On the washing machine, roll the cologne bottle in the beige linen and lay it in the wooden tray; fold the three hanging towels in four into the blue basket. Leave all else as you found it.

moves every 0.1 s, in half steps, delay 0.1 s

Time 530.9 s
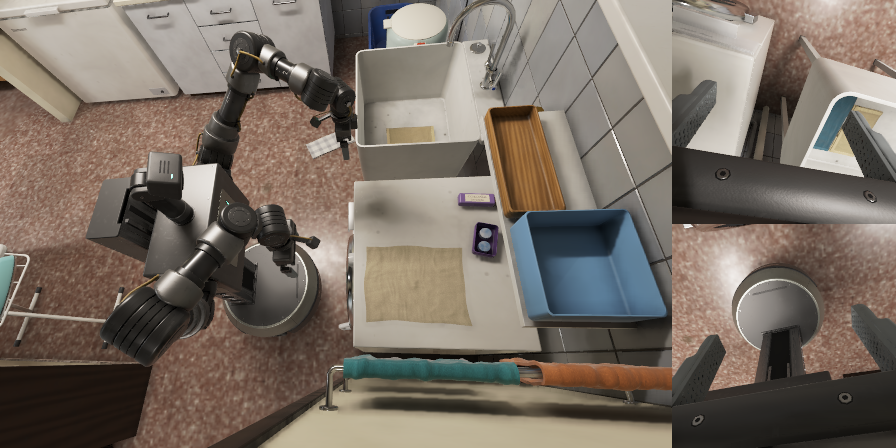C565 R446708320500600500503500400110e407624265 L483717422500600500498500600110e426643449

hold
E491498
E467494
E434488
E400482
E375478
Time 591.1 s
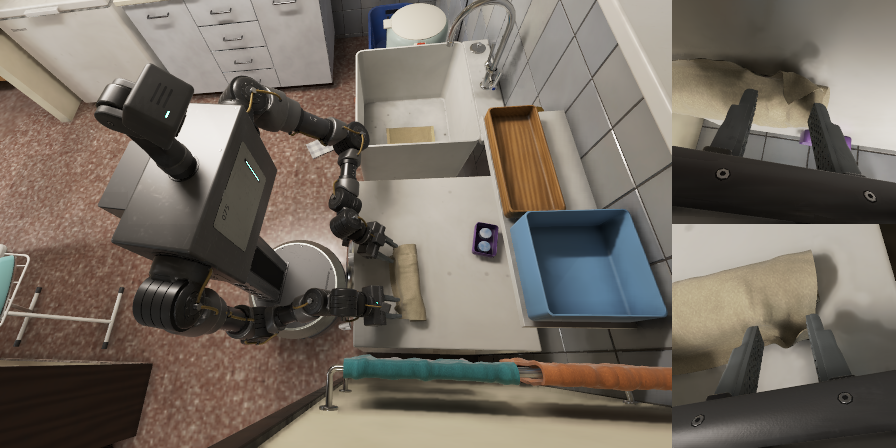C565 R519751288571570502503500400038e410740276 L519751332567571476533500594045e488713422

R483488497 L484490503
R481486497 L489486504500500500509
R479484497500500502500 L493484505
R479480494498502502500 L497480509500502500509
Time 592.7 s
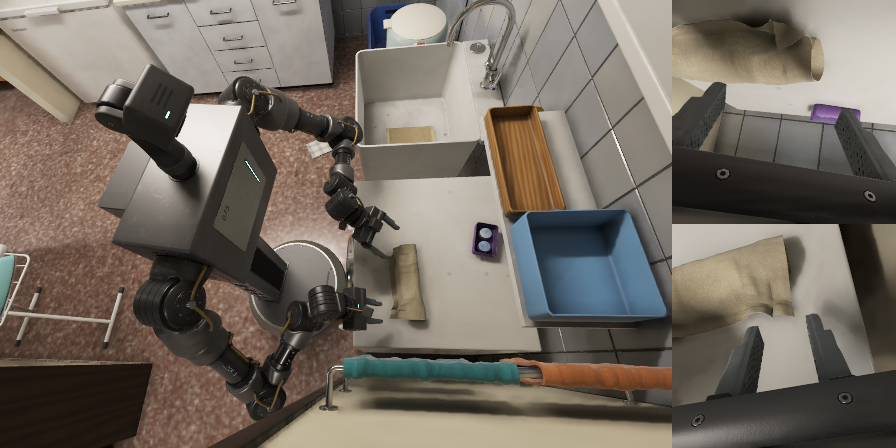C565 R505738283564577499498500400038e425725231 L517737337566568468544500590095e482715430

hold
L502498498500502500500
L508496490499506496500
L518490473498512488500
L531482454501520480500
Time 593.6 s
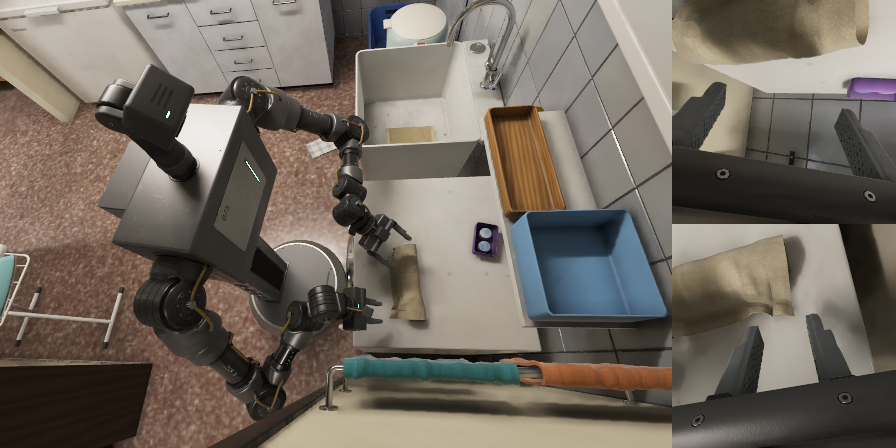C565 R505738283564577499498500400038e424725231 L525733325568558456560491580095e489711426

L525502408513560483500e553444464
L517518424519564493500e554438462
L509530446525562504500e552432461
L504536475531556513500e550428461
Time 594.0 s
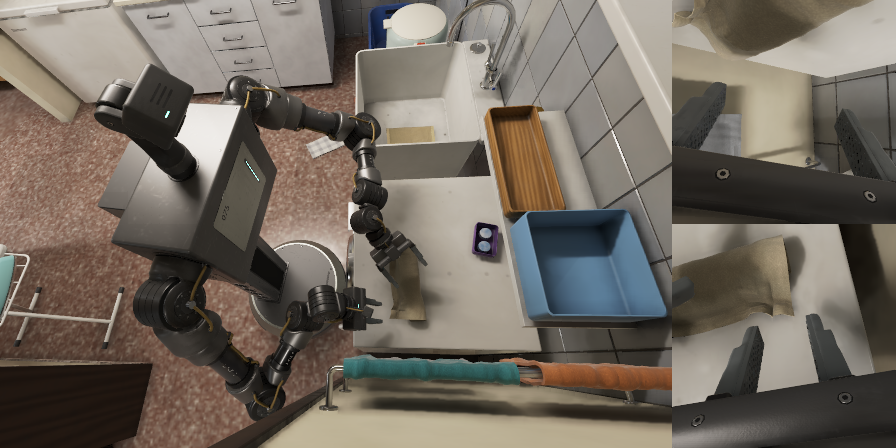C565 R505737283564577499498500400038e424725231 L530733307554555436583476551095e499701419

L498536500534548521500e546426462
L496532525537540528500
L493522540536530530500
L494510548534522531500
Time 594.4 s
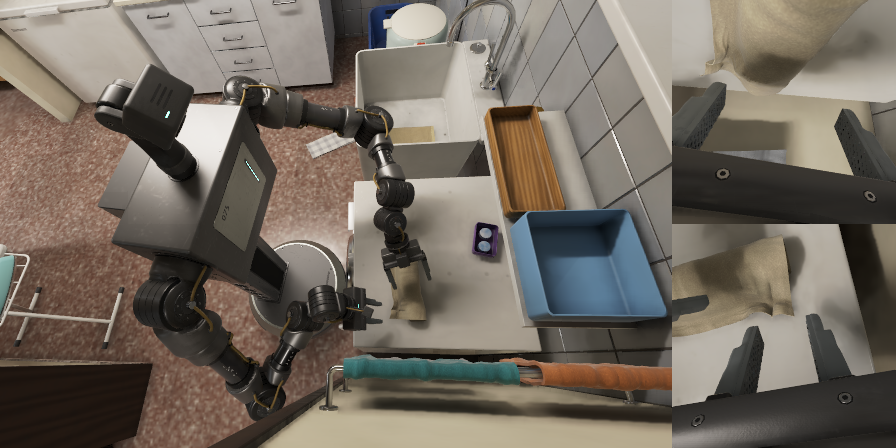C565 R504738283564577499498500400038e424725231 L530740305525573437597480515095e507687412

L492502546527514528500
L495496539522508523500
L495496529515504516500
hold
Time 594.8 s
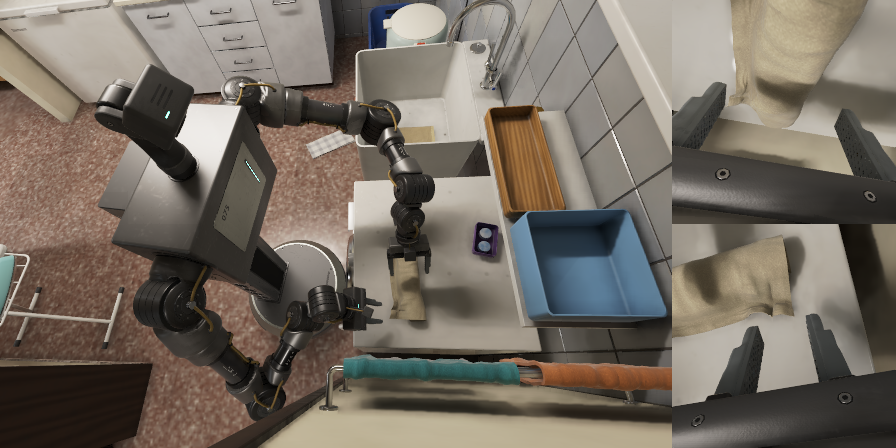C565 R505738283564577499498500400038e424725231 L529741314504586450600497502095e511678408

L499498504
hold
hold
L500502500500500500503
L500506498
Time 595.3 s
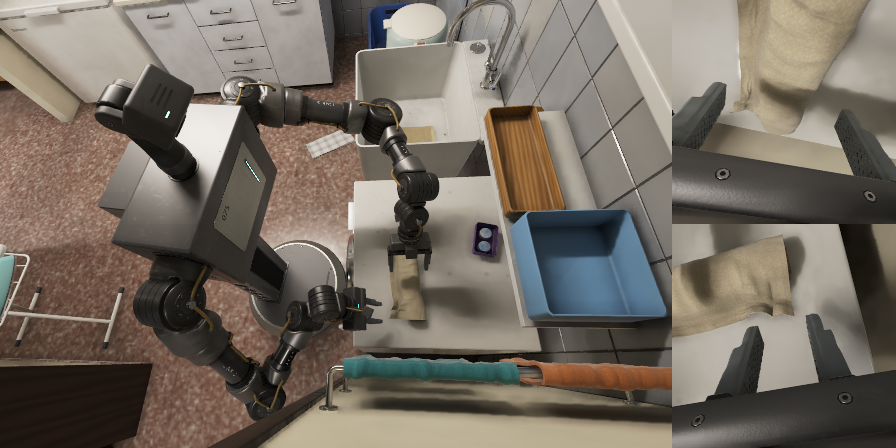C565 R505738283564577499498500400038e424725231 L529741316501588453600500501095e512676407

L499514494500502500505
L500524490
L502534487
L502542486
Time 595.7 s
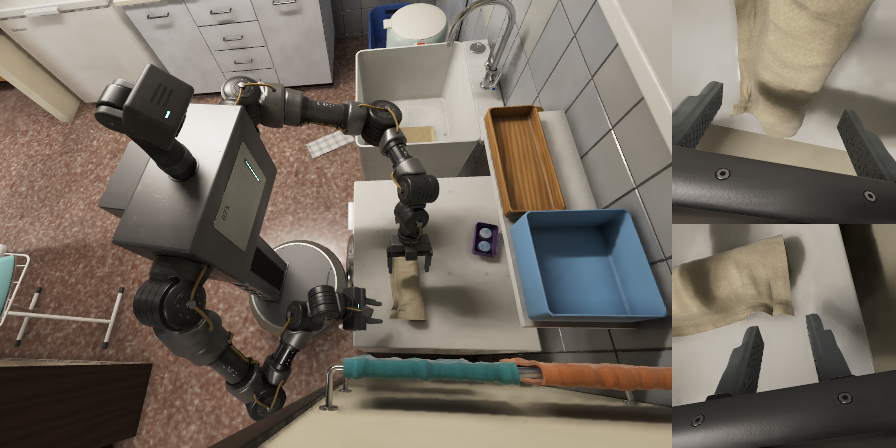C565 R504738283564577499498500400038e424725231 L529743315500588453600500500100e512677406

L502542486500502500505
L500538488
L500530490
L499524492
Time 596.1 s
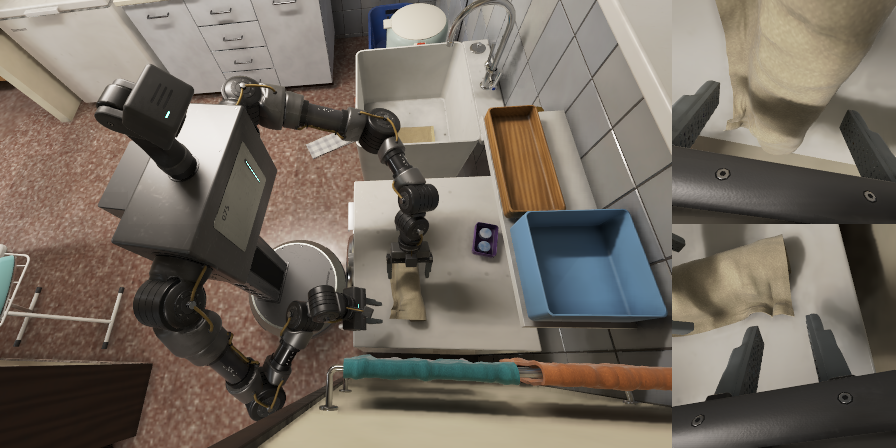C565 R505738283564577499498500400038e424725231 L529751312499588453600500500105e510681402

L499518494
L501514496
L500512498
L500510498
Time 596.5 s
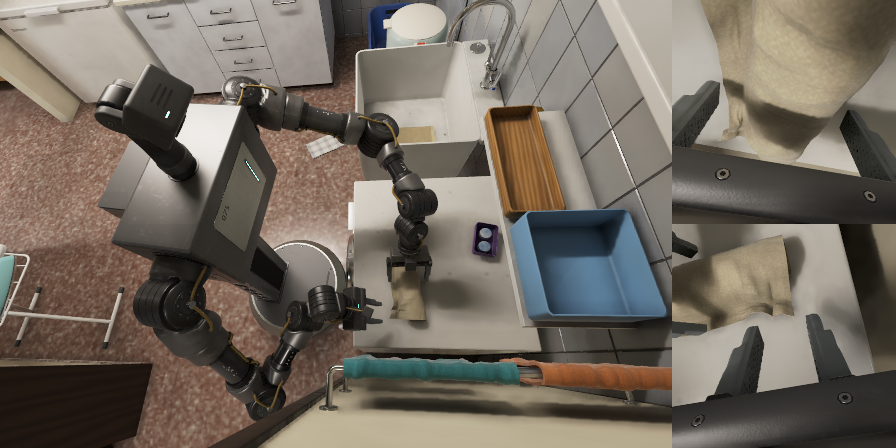C565 R505738283564577499498500400038e424725231 L529755311499588453600500499105e509683400

hold
L500502500
hold
L500500500500500500494
hold
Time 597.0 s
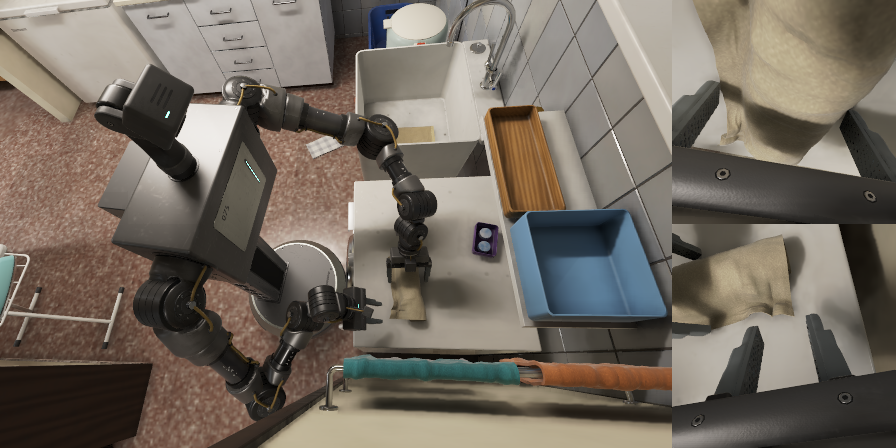C565 R504738283564577499498500400038e424725231 L529756311499588453600500500105e509684400

hold
L500500500500500500493
hold
hold
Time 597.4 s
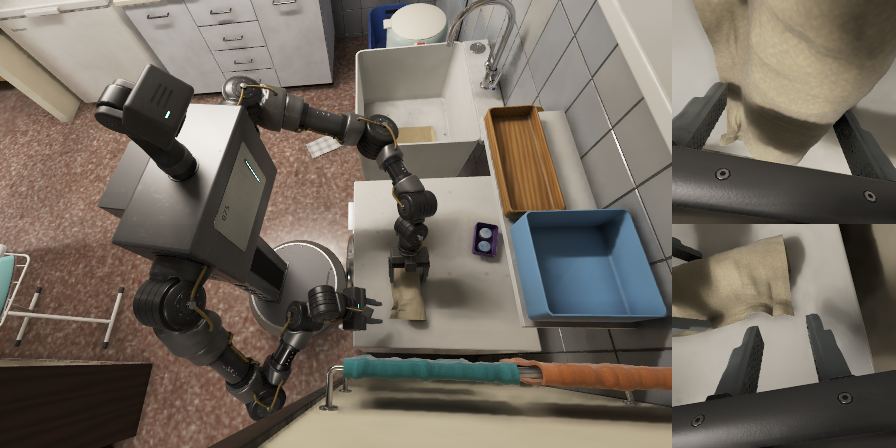C565 R504738283564577499498500400038e424725231 L529756311499588453600500500092e509684400

L500498500500500500494
hold
L500498500500500500494
hold
